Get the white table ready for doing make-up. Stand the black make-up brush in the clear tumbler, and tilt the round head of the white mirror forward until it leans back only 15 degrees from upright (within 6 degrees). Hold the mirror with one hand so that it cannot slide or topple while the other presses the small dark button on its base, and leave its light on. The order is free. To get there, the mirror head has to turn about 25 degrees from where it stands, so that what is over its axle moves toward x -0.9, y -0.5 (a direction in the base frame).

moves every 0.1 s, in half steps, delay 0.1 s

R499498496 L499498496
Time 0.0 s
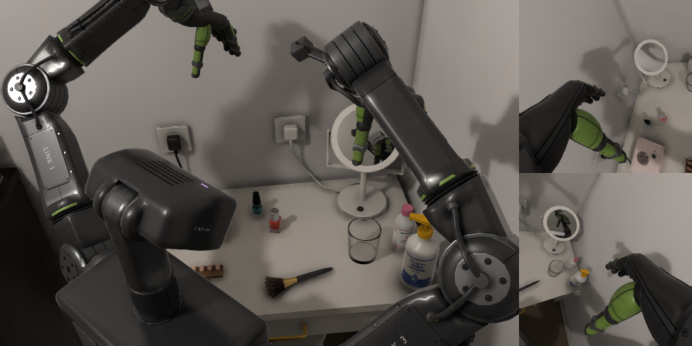C539 R538626417500600501567500574096t515488623i521606624m504606625r487607622l472604602e552615339 L467629499500600500434500425096t515512623i521394624m504394625r487393622l472396602e390616453

Rt507504501i500503499m500501500
Rt537527501i501509496m500509499r500504499
Rt558557487i503525486m500522495r499513495l497504497
Rt552583467i505531479m500539482r497528485l494509493
Rt513589453i505531475m500536479r495531480l490516486
Rt487564463l491516485
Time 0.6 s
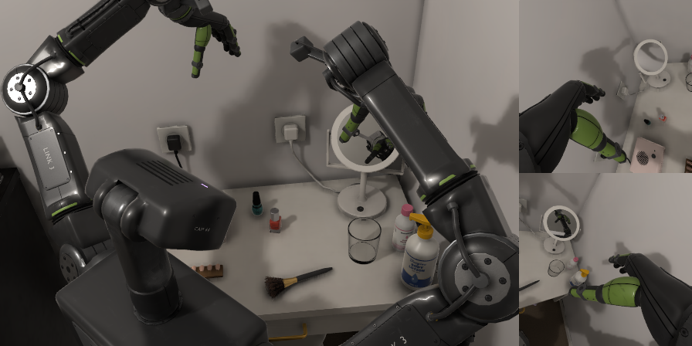C539 R538626417500600500567500574075t573538613i524627613m504629620r486620617l470606601e552615339 L467629499500600500434500425096t515512623i521394624m504394625r487393622l472396602e390617453

Ri501503496m501508493r498509492l494508492
Rt486511496i500499501m501499501r500503497l497503497
Rt495497506i501490510m500473518r501489509l499499500
Rt491490513i502482514m500416515r503441520l502475513
Rt483483516i503476516m501394473r506401493l511433505
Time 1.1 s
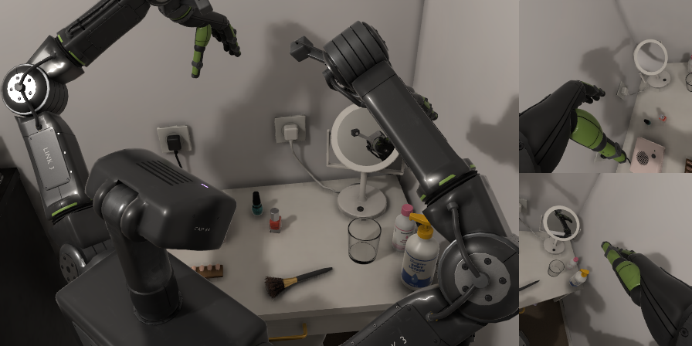C539 R538626417500600500567500574026t559600578i526638603m505645609r483640602l461618592e552615339 L467629499500600500434500425096t515512623i521394624m504394625r487393622l472396602e390617453

Rt474484512i502482510m501419445r506411452l516422472
Rt477489505i501492504r504453439l513446453
Rt484495501i500495501m500496478l507483459
Rt491494496i501500500m500500493l503500484
Rt501494496i501501499m500501495r500500496l501500494
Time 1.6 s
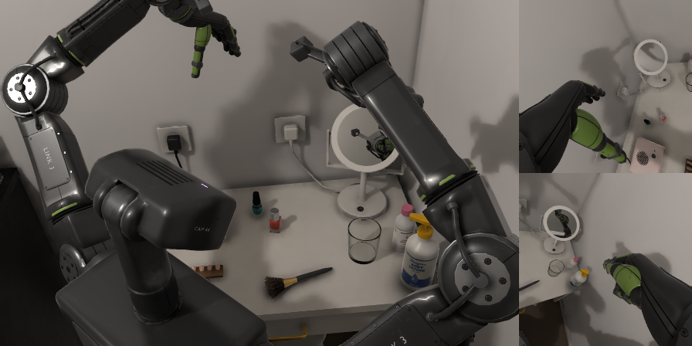C539 R538626417500600500567500574000t532585599i528609623m505539569r490537562l478536562e552615339 L467629499500600500434500425096t515512623i521394624m504394625r487393622l472396602e390617453

Rt500497500i501502498l500501496 Lm500502500
Rt500498500i500502498l500501497 Li498500500m500519499r500511501l500502501
Rt500499499i500503498 Li496500500m500544485r500542494l502524507
Ri500504497 Li495500500m502556462r502564467l506554496
Ri500504497 Lm502543456r503553448l507562468
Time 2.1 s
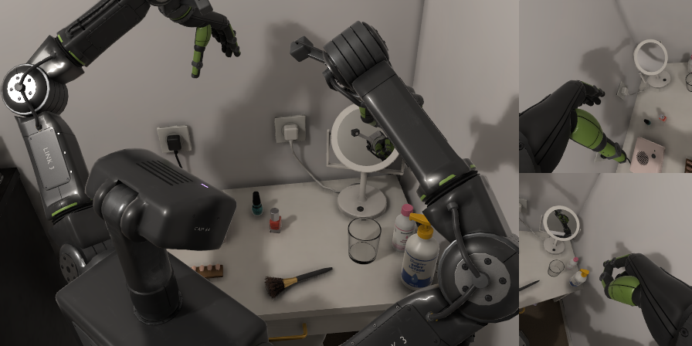C539 R538626417500600500567500574000t533578595i528606624m505540564r490537558l478537555e552615339 L467629499500600500434500425093t515512623i519394624m504414623r487408622l472401605e390617453

Ri501504497 Li498500500m502519467r502525453l504539454
Ri501504497 Ll502513464
Ri501504497 Lm500501493r500500492
Ri500504497 Lt500499500i499501500m500500496r500500497l501500494
R500506502i500504497 L490508499499498494500t500489501i499511501
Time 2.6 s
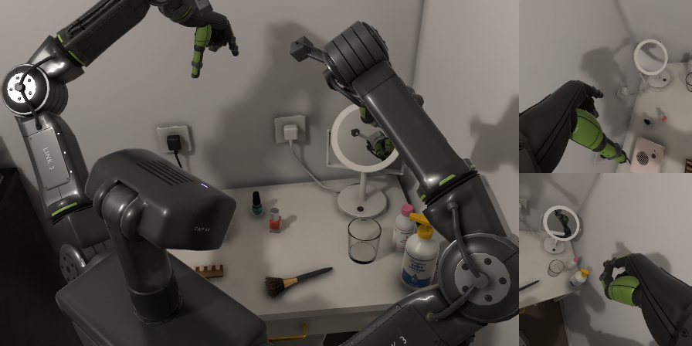C539 R538626417500600500567500574000t533578594i528606624m505540564r490537558l478537555e552615339 L467629499500600500434500425072t515512623i516395624m506456577r490460568l478461564e390617453

R501516508500500502500i500504497 L474526502498496486500t500488501
R500526516501500504500i501504497 L454546507497494476500t500485501i500515501
R501534522503500504500i501504497 L441564510495492468500t500487500i500513500l500500499
R502542528503500504500i501504497 L431576512495490462500t500487500i500513500
R503548532501500506500i500504498 L425584511496488458500t500492500i500506500
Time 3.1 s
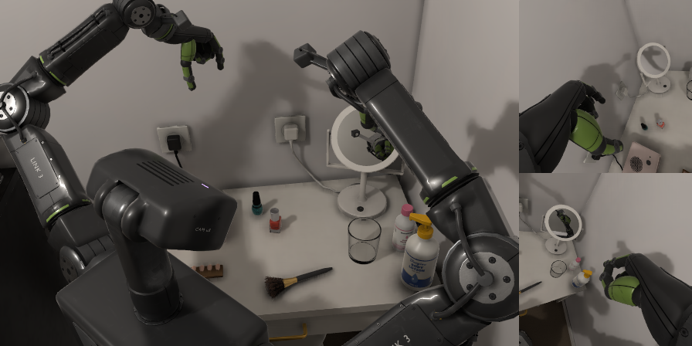C539 R538631420498600501567501574000t533578594i528606624m505540564r490537558l478537555e554617340 L459639501517599498438509422047t515496624i515412625m506456575r490460566l479461560e374630456

R503552532501500508500 L424586509496488458500t500483499i501515499m500500498r500500498l500500499
R505552532503498506500 L432582508494490460500t500496500i500504500m500500499r500500499l501500500
R507552531503498506500 L439580509493490463500t500497500
R509556533503500508500 L445588510491488463500r500500501
R507560537503500508500 L451600513489484463500t500501500i500499500m500500501
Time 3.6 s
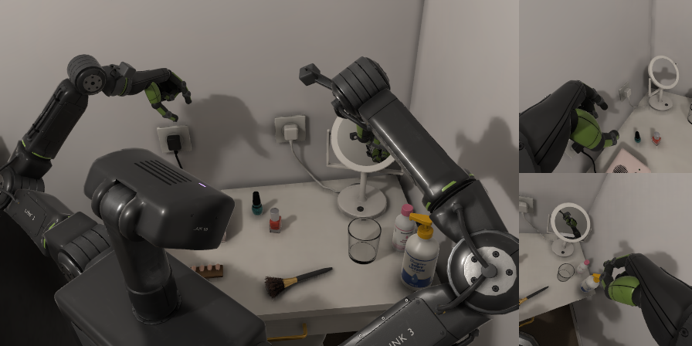C539 R539645430492600502566503575000t533578594i528606624m505540564r490537558l478537555e558624345 L441662504553585497454526415028t515483624i515424625m506456574r490460565l479461559e359681457

R506562540501500508500e510524525 L486606514482478470500
R504564542501500508500e508524527 L528604514473476480500
R504564542503500508500e508528527 L568586510471476492500e513530490
R506564540503500508500 L592568509470478502500e509484523
R507560537503500508500 L598550506473480508500e509454545
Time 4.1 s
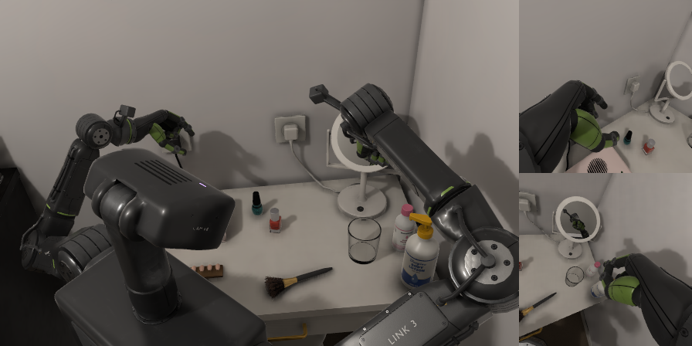C539 R540663442485599504566507575000t533578594i528606624m505540564r490537558l478537555e561631352 L444688508572569496478517404029t515483624i515423625m506456574r490460566l479461560e366713447

R505554536503500506500 L592542505475482510500e516444554
R503552532503500506500 L585542504475482510500e531454558
R502550530503500506500 L584540506475482508500e557478557
R505550532503500506500 L584540508475482508500e586508552
R505554536503498508500 L592544509475482510500e612528547
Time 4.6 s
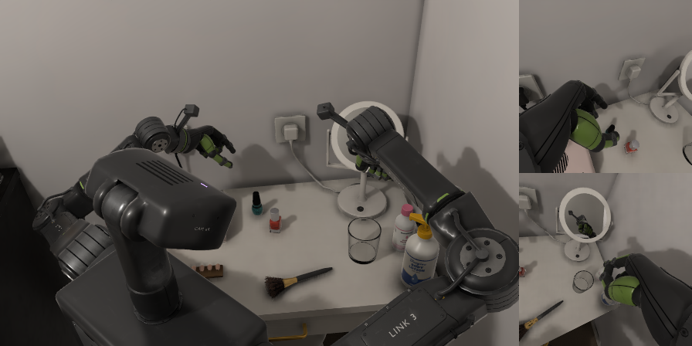C539 R541679452479598505565510575000t533578594i528606624m505540564r490537558l478537555e563639359 L469702509568572490494492401029t515484624i515423625m506456574r490460566l479461560e374703461

R506562540503498508500 L602548506473482510500
R506564542503500508500 L610548504473480510500
R504564540503500508500 L610550504473480510500
R503562538503500508500 L609548499481480507500
R503560538503500506500 L608546495492478501500
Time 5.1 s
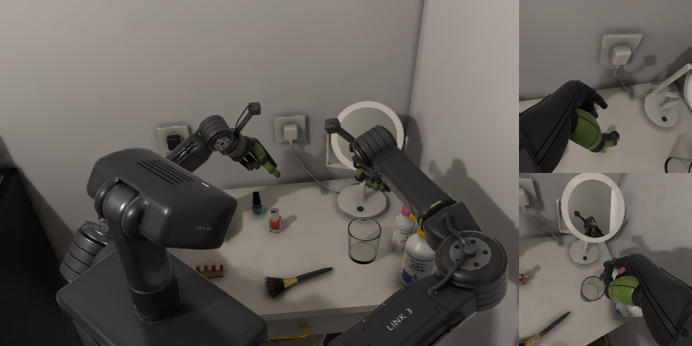C539 R542696464472596507564513576000t533578594i528606624m505540564r490537558l478537555e562650368 L497716511564575482513467406029t515484624i515423625m506456574r490460566l479461560e407710471

R503556536503500506500 L607544487507478495500
R503554534503500506500 L606542479521480491500
R504548530503500506500 L595536474533482489500
R504542528503500506500 L579530473538484486500e547530465
R503536524 L563522475538486486500e536526469
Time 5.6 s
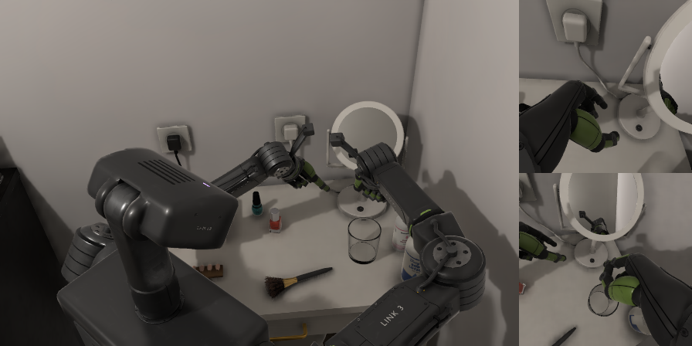C539 R543712475466594508563516576000t533578594i528606624m505540564r490537558l478537555e560661376 L526728508568573501529475407029t515484624i515423625m506456574r490460566l479461560e432716465

R501532520501500504500 L551518476534490487500
R501528518 L542514480527492490500
R500522514502500502500 L532510485519494493500
R499512506 L519504491512496496500
hold
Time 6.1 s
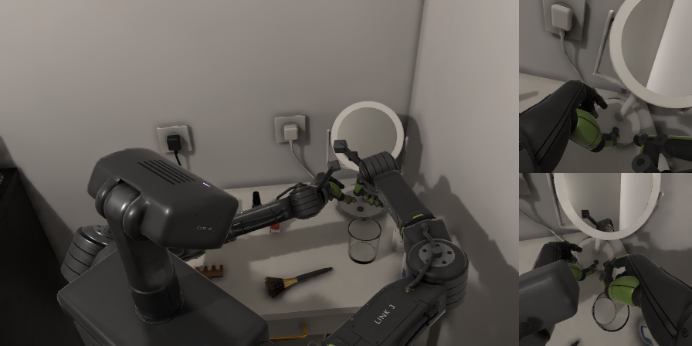C539 R544721481463592509562518577000t533578594i528606624m505540564r490537558l478537555e556667381 L541733504574562527536498407029t515484624i515423625m506456574r490460566l479461560e440722457

R500496498 L498498500502500500500
hold
hold
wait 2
R499496496 L497496496
R497494496 L497494496
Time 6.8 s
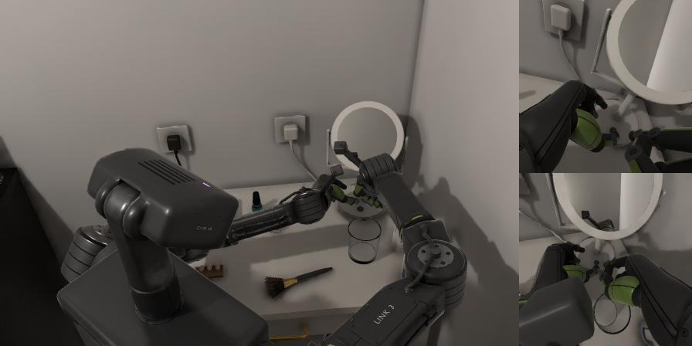C539 R544721481463592509562517577000t533578594i528606624m505540564r490537558l478537555e556668381 L541733504574561529536500407029t515484624i515423625m506456574r490460566l479461560e441722457

hold
hold
hold
R502498500 L503498508503502490500
R507498503 L506500515507502481500
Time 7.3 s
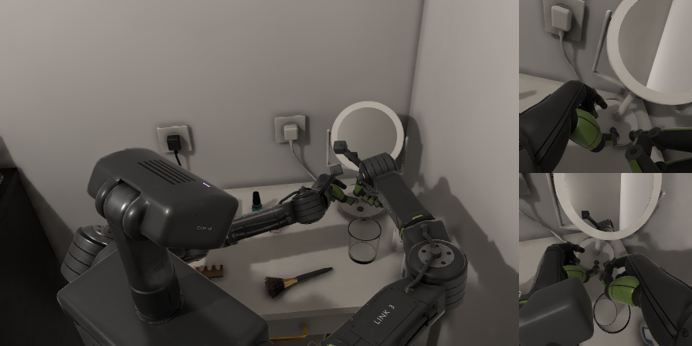C539 R544721481463592509562517577000t533578594i528606624m505540564r490537558l478537555e556667381 L541733504575560529536500407029t515484624i515423625m506456574r490460566l479461560e441722457

R509498505 L509502523510502472500
R509496505 L512502527512504468500
R509496505 L512502529512506468500
R507498505 L512502529512506468500
R507498505 L516500528511506466500
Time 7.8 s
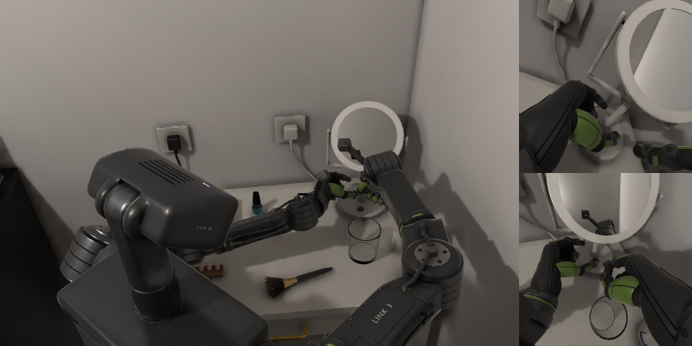C539 R546721483463592509562517577000t533578594i528606624m505540564r490537558l478537555e555668382 L545733511589535530532500405029t515484624i515423625m506456574r490460566l479461560e438726455

R507496503 L520502523510508468500e521514475
R504496501 L529504516507514479500
R504498501 L537506507505520489500
R504498501 L535502503503520495500
R504498501 L524500501500514498500
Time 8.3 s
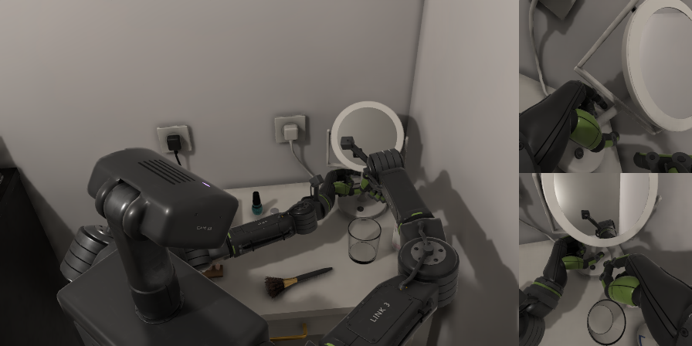C539 R548720484463592509562517577000t533578594i528606624m505540564r490537558l478537555e554669384 L553734516597515519519500402029t515484624i515423625m506456574r490460566l479461560e442727451

L512498498500508498500
hold
hold
L498496498
Lt501493500i505507500m500505500
Lt501486501i505506501m500503502
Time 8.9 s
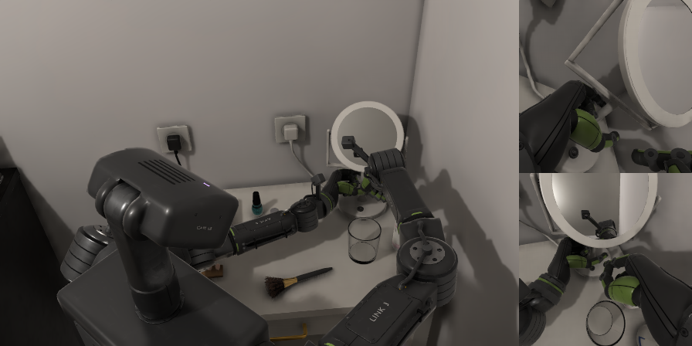C539 R549720485463592509562517577000t533578594i528606624m505540564r490537558l478537555e554669384 L556734516598514514514500401029t515484624i515423625m506456574r490460566l479461560e445725452

Lt503474496i504514498m500503503
Lt504469490i503514497m500501504
Lt505469487i502514496m500502504
Lt505474486i502513495m500502504
Lt504476484i500513495m500502504
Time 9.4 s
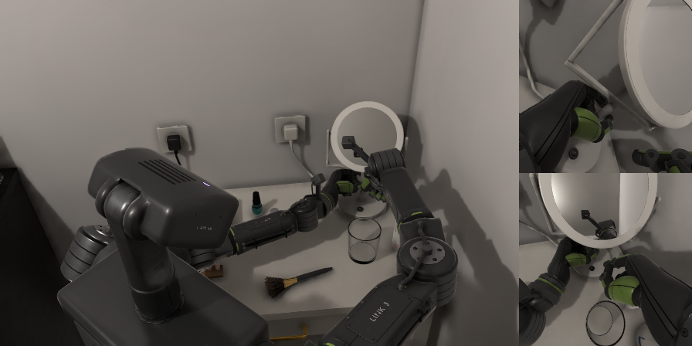C539 R549720485463592509562517577000t533578594i528606624m505540564r490537558l478537555e554669384 L556734516598514514514500401000t519453618i522437624m506461579r490460566l479461560e445725452

Lt504475480i500513495m500501504
Lm500500505
Lm499500506
Li497514494m499499506
Lm499498507
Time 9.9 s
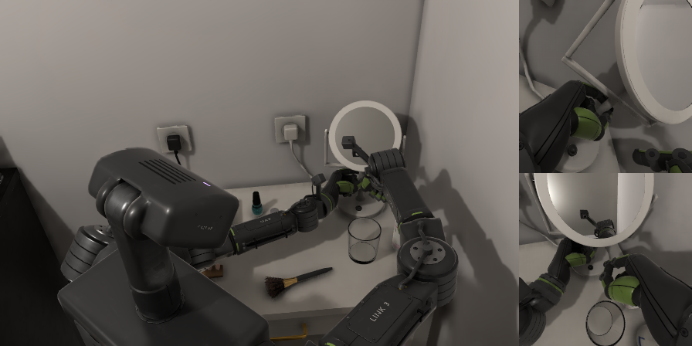C539 R549720485463592509562517577000t533578594i528606624m505540564r490537558l478537555e554669384 L556735516598514514514500401000t521447616i525438623m506463581r490460566l479461560e445725452

hold
hold
hold
L497492496
hold
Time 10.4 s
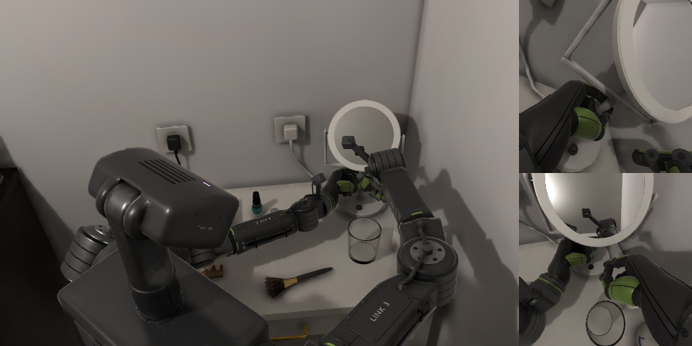C539 R549720485463592509562517577000t533578594i528606624m505540564r490537558l478537555e554669384 L556735516598515514514500401000t521447616i525437623m505463583r490460566l479461560e445725452

hold
hold
R497514505
R494530513
R492542517
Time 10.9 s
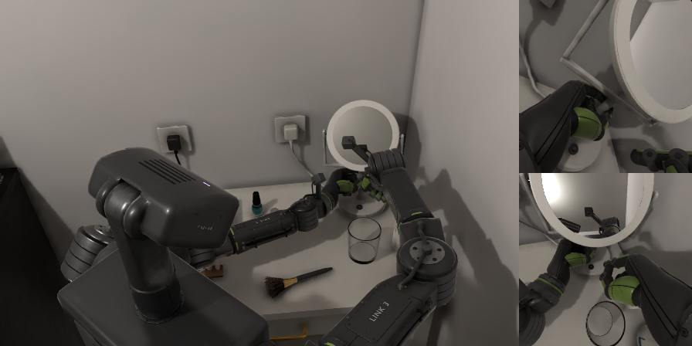C539 R549722485463592509562517577000t533578594i528606624m505540564r490537558l478537555e553669385 L556734516598514514514500401000t522447615i525437623m505463583r490460566l479461560e444725452

R495546519
R493548519
R493546519
R495542519
R494538517
